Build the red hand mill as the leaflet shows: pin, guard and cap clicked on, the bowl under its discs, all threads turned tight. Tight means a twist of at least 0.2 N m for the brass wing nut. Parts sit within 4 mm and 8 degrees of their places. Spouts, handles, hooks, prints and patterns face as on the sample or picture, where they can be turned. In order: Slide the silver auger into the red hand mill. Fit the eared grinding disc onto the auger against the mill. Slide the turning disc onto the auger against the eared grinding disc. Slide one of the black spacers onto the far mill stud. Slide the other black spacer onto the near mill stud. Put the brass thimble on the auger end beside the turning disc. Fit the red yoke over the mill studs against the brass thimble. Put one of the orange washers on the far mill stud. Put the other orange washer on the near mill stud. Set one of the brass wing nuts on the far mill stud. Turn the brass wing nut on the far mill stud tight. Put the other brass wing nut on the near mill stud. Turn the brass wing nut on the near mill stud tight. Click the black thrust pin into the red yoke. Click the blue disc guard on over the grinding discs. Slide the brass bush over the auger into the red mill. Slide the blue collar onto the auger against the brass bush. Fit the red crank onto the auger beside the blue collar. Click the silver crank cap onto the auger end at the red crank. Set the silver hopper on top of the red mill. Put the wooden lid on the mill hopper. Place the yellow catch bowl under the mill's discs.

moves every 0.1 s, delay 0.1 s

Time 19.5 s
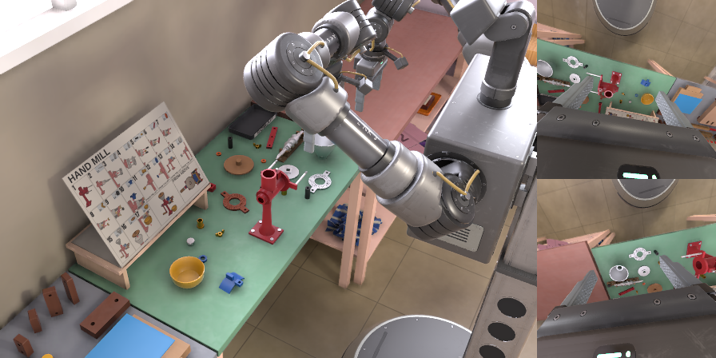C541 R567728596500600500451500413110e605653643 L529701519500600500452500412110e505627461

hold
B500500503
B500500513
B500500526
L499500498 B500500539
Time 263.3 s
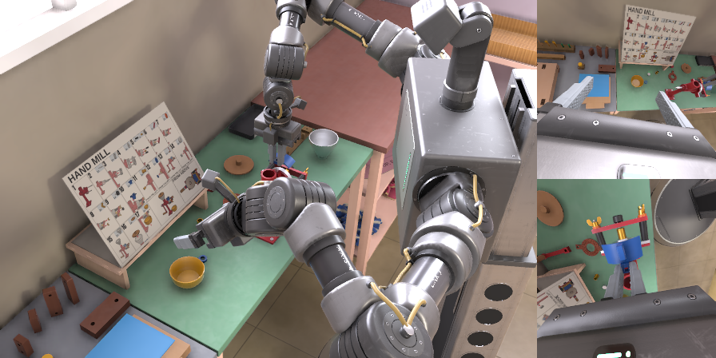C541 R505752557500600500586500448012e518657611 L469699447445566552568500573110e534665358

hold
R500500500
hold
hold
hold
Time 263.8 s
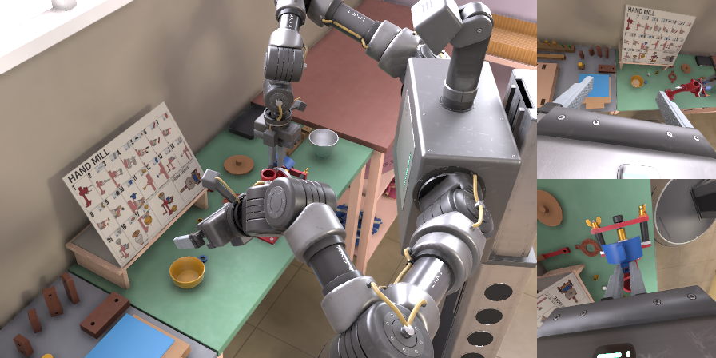C541 R505753557500600500586500449012e517658611 L469699447445566552568500573110e534665358

hold
R500501500501501500500
R500503500501501499500
R500504499
R500505500
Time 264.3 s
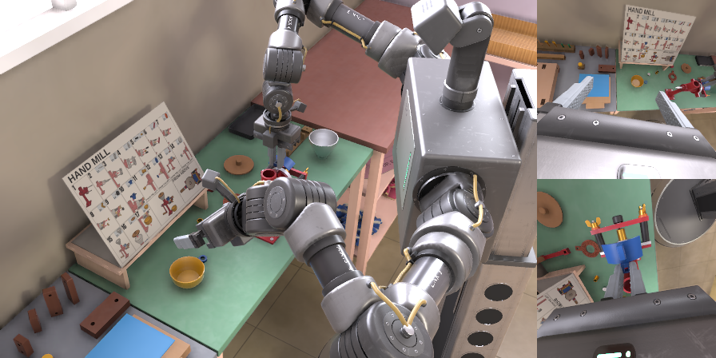C541 R505753557500600501585500448012e517658610 L469699447445566552568500573110e534665358

R500505500
R500505500
R500505500
R500505500
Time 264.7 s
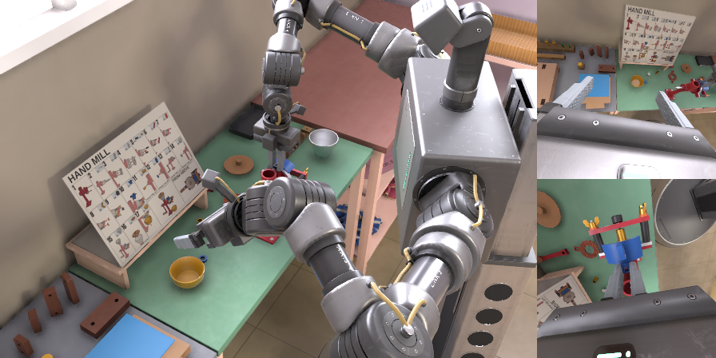C541 R505756557501600501585500448012e516660610 L469699447445566552568500573110e534665358

R500505500
R501505500
R501504500
hold
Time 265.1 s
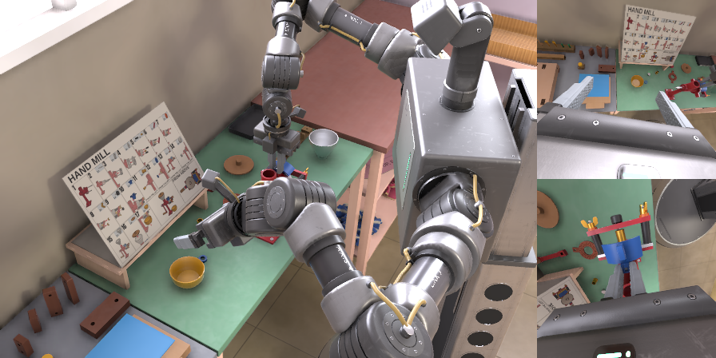C541 R506758557500600501585500448012e515661610 L469699447445566552568500573110e534665358

R500500500
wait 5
R500502500
R500504500
R500506500
R500507500
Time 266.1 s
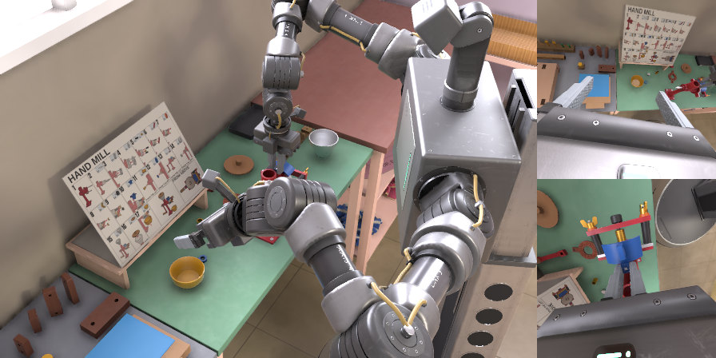C541 R505758557500600501585500448012e515662610 L469699447445565552568500573110e534665358

R500509501
R500511501
R500512500
R500514500
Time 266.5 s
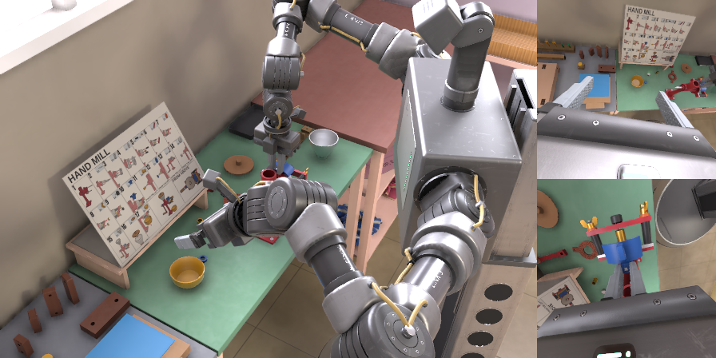C541 R505758557500600501585500448012e515662610 L470698447445565552568500573110e534665358

hold
hold
R500511500
R500507500
R500504500
